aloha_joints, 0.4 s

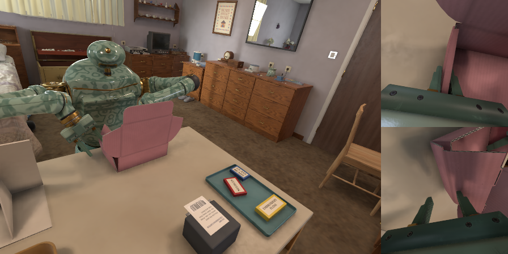R joints 120 67 -81 129 -111 76 -129, 546 -186 94, 41 44 -80, 2 87 49, 54. L joints 133 29 -107 125 -136 95 -112, 548 95 22, 47 3 -88, -2 -100 -4, 14. Torso joints 92. Base. Camera 1230 -381 550, -64 63 -45, 65 75 13
[2.326, 0.511, -1.863, 2.188, -2.381, 1.651, -1.949, 0.12, 2.086, 1.166, -1.421, 2.250, -1.934, 1.319, -2.247, 0.49, 0.092, 0.000, 0.000, 0.000]

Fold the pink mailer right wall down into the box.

[2.317, 0.495, -1.894, 2.197, -2.438, 1.657, -1.910, 0.12, 2.063, 1.059, -1.433, 2.258, -1.992, 1.259, -2.092, 0.42, 0.092, 0.000, 0.000, 0.000]
